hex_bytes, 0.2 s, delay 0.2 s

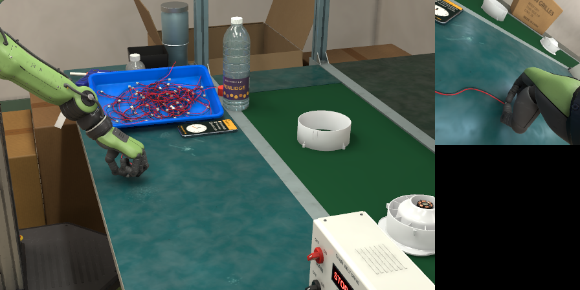R -213 778 1456, -2 100 2, 100 2 -8, 0, tips 18 36 106, 19 52 108, 6 44 67, -10 41 59. Camera 781, 0 43 90, 100 0 0

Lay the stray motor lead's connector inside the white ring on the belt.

81881A73B8357FC7D3FEE80080080080080080080180D7EE800800800
